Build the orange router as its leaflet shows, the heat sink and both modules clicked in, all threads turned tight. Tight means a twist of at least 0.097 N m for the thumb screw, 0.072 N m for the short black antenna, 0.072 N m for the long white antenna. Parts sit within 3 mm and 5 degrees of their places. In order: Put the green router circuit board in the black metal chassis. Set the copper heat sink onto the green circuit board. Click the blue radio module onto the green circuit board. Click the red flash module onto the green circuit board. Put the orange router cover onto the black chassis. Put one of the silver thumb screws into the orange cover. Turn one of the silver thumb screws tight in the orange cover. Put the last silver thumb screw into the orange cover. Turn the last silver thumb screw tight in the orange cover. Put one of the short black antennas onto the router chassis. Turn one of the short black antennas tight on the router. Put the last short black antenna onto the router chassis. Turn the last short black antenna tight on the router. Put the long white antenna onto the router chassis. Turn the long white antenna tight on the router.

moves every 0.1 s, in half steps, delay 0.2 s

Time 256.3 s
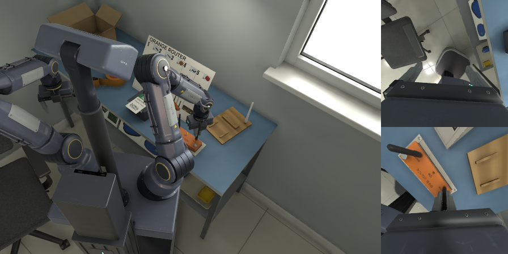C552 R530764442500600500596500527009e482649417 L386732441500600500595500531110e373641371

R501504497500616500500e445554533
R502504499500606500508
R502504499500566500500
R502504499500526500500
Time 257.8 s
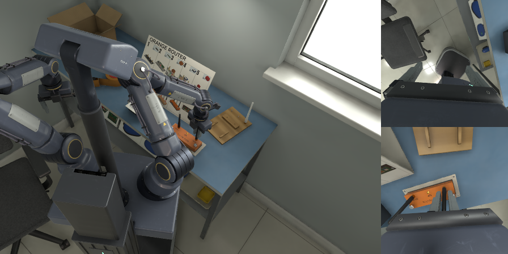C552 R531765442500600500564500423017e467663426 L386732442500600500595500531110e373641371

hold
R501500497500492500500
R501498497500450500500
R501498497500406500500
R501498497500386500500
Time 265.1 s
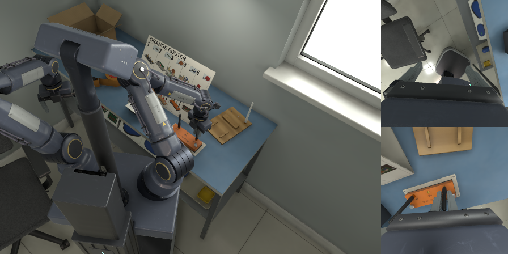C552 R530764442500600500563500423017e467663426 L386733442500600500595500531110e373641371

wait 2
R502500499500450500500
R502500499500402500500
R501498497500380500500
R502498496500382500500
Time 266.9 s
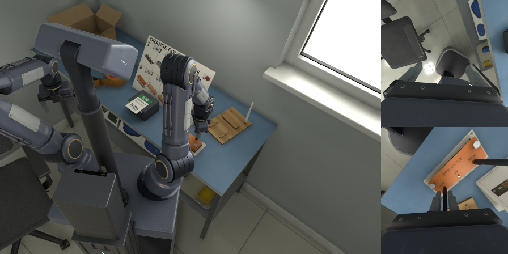C552 R531764442500600500466500594017e505640407 L386732442500600500595500531110e373641371

R501500497500382500500
R499498498500380500500e538500485
R500498500500384500500
R500498500500384500500
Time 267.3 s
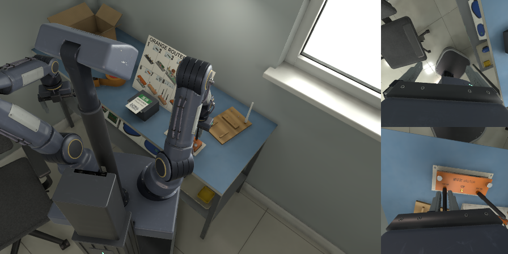C552 R531764442500600500406500533017e517639402 L386732442500600500595500531110e373641371

R501498497500382500500
R501498497500380500500
R501500497500380500500
R500500500500382500500
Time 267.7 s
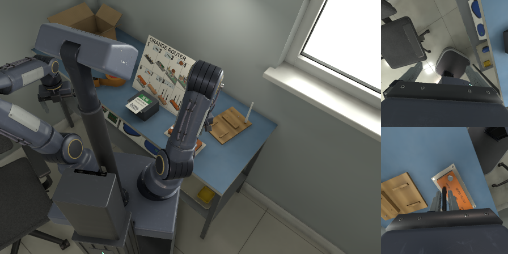C552 R531764442500600500414500449017e524640399 L386732442500600500595500531110e373641371

R499498498500382500500
R499498498500380500500
R501498497502382499500e515502493
R501498497500382500500
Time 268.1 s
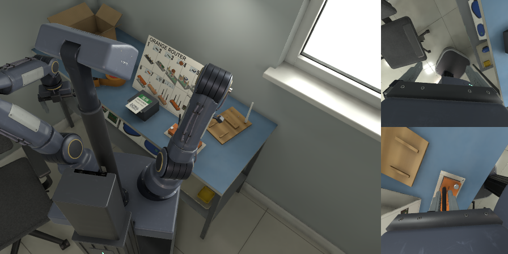C552 R531764442500600500486500401017e530641398 L386732442500600500595500531110e373641371

R499498498500380500500
R500500500501390502490
R501500497501428502500
hold
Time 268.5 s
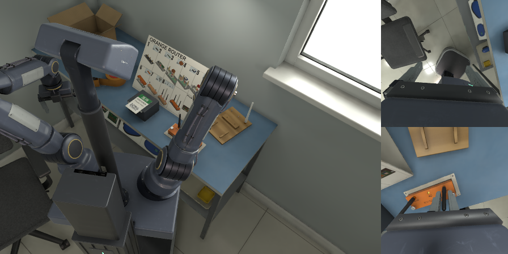C552 R531764442500600500567500426017e534642396 L386732442500600500595500531110e373641371

R499498498500496500500
hold
hold
R500498500500508500497
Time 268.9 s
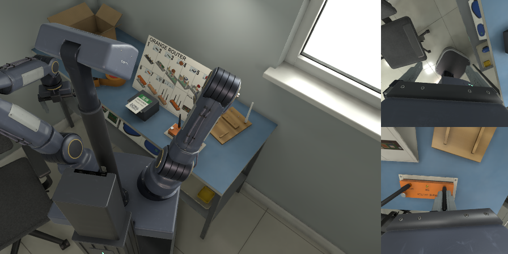C552 R531764442500600500587500451009e535642396 L386732441500600500595500531110e373641371

R500500500500550500500
R499500498500594500500
R501502497500614500500
R501502497500620500500e475496509
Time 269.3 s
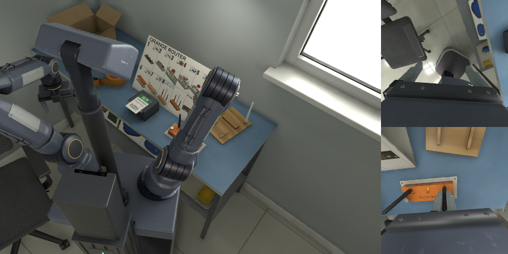C552 R531764442500600500573500431009e535642396 L386732441500600500595500531110e373641371

R501502497500618500500
R501504497500620500500
R501504497500618500500
R500504496500622500500
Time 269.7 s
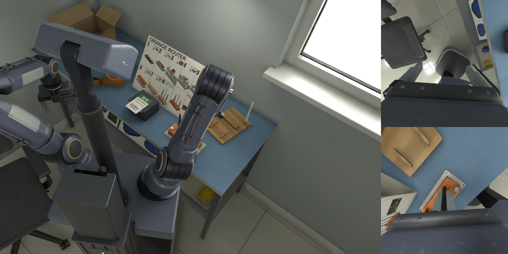C552 R531764442500600500494500400009e530641397 L386732441500600500595500531110e373641371

R500504496500618500500
R500504496500616500500e465496516
R500504496500620500500
R500504496498618501500
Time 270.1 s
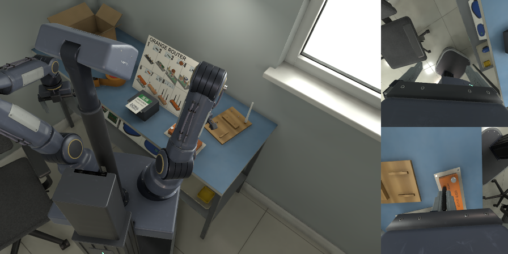C552 R531764442500600500418500443009e526640399 L386732442500600500595500531110e373641371

R500504496498620501500
R500504496500618500500
R500504496500618500500e449502521
R500504496500620500500
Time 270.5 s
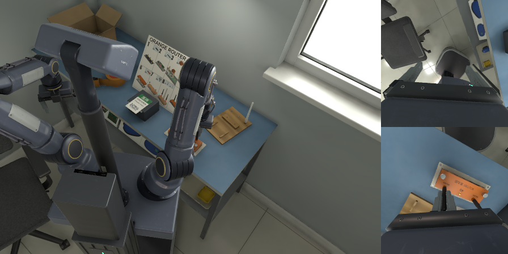C552 R531764442500600500404500527009e518640402 L386732441500600500595500531110e373641371

R500504496500618500500
R498504497498620501500
R498504497498620501500
R498504497500620500500
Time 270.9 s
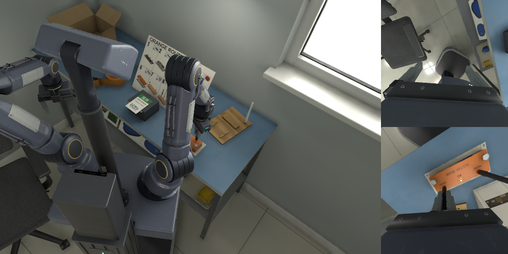C552 R531764442500600500459500591009e507640406 L386732441500600500595500531110e373641371

R498502497500618500500
R501502497500622500500
R501502497500622500500
R501502497500620500500e430538536
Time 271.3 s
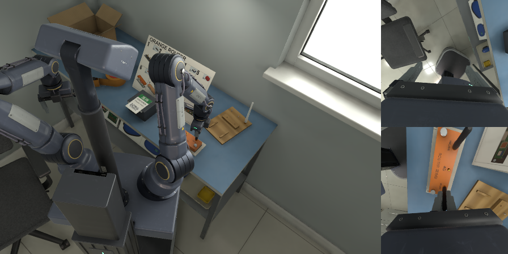C552 R531764442500600500545500589009e495643411 L386732441500600500595500531110e373641371

R501502497500618500500
R502502499500618500500
R502502499499620498500
R502502499499618498500
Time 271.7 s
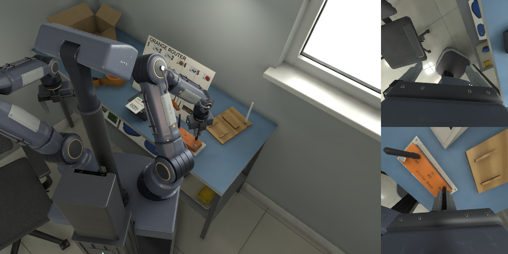C552 R530764442499600500598500520009e481650418 L386732442500600500595500531110e373641371

R501502497500620500500
R501502497500612500508
R502502496500572500500
hold
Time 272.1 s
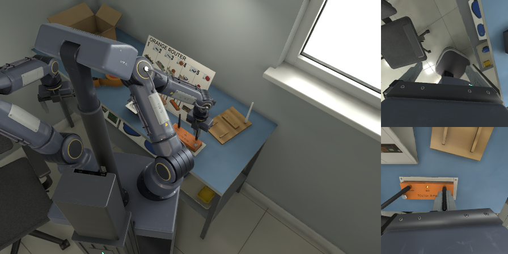C552 R530764442500600500578500438009e470660424 L386732442500600500595500531110e373641371

hold
hold
hold
R502500499500450500500
R502500499500402500500
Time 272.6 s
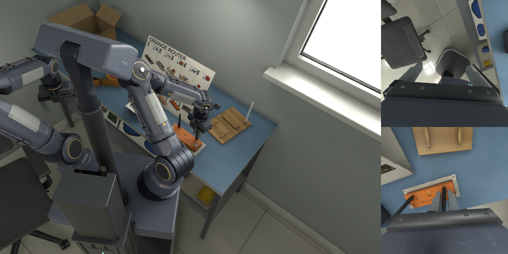C552 R531765442500600500564500423017e467664426 L386732442500600500595500531110e373641371

R501498497500384500500
R501498497500382500500e543458475
R501498497500380500500
R502498499500382500500
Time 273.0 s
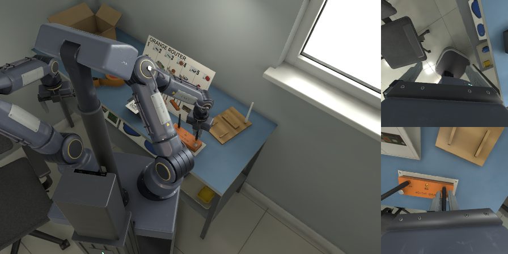C552 R531765442500600500595500469017e473657422 L386732442500600500595500531110e373641371

R502498499500380500500
R502498499500380500500
R499498498500380500500
R499500498500382500500
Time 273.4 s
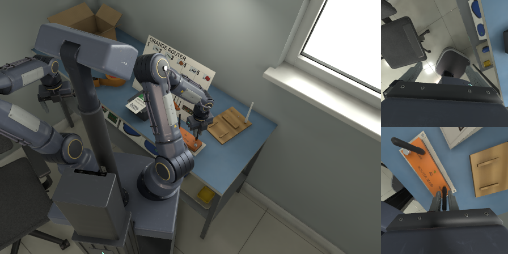C552 R531765442500600500584500555017e485648416 L386732442500600500595500531110e373641371

R501500497500384500500
R501498497500382500500
R501498497500382500500
R501498497500380500500
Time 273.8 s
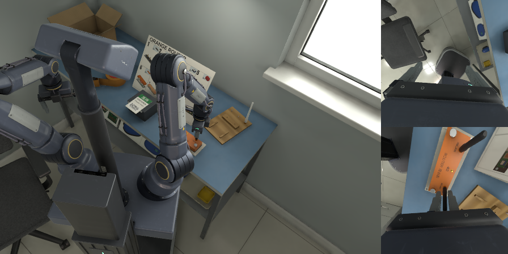C552 R531765442500600500510500599017e498642410 L386732442500600500595500531110e373641371

R501498497500382500500
R500498500500384500500
R500500500500384500500e542498487
R501500497500384500500
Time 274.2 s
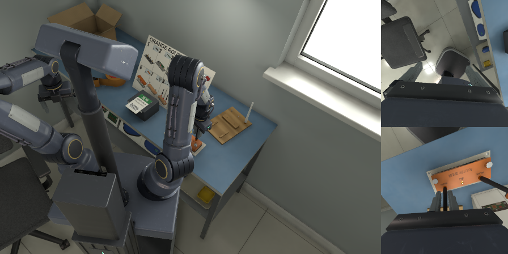C552 R531764442500600500429500570017e511640404 L386732442500600500595500531110e373641371

R501498497500384500500
R499498498500382500500
R499498498500380500500
R501498497500380500500
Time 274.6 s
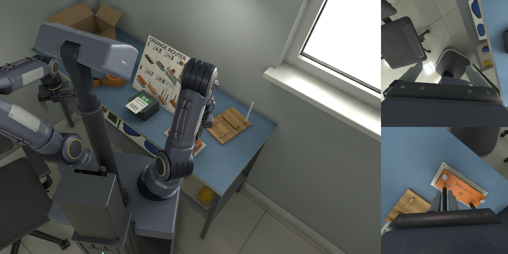C552 R531764442500600500400500491017e520640401 L386732442500600500595500531110e373641371

R502498499500380500500
R500500500500380500500e520504494
R499500498500382500500
R499498498500382500500
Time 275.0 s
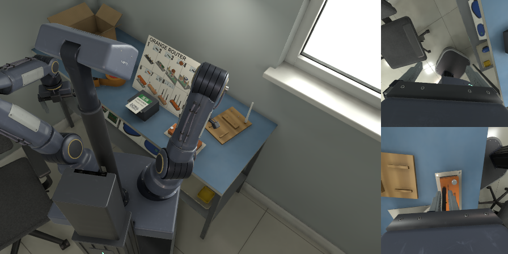C552 R531764442500600500445500417017e527640398 L386732441500600500595500531110e373641371

R501498497500382500500
R502498499502382499500
R501500497500378500500
R499500498500388500490
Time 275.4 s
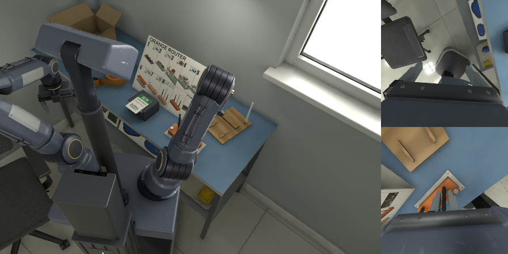C552 R531764442500600500529500404017e532641397 L386732441500600500595500531110e373641371

R499498498500430500500
hold
hold
hold
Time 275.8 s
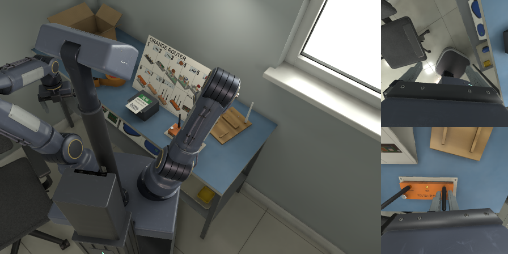C552 R531764442500600500586500449017e535642396 L386732442500600500595500531110e373641371

hold
R500500500500508500500
R500500500500548500497
R502502499500594500500e481496507
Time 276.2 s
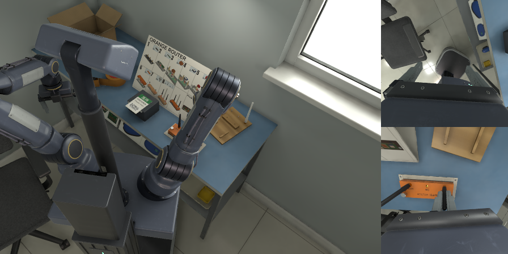C552 R531764442500600500587500450009e535642395 L386732441500600500595500531110e373641371

R502502499500616500500
R502504499500618500500
R501504497500620500500
R501504497500618500500
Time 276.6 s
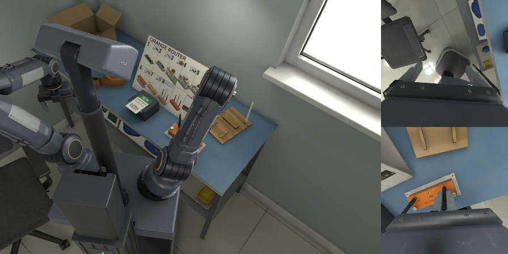C552 R531764442500600500547500412009e532642396 L386733441500600500595500531110e373642371

R501504497500620500500
R502504496500622500500e468494516
R501504494500620500500
R501504494500618500500
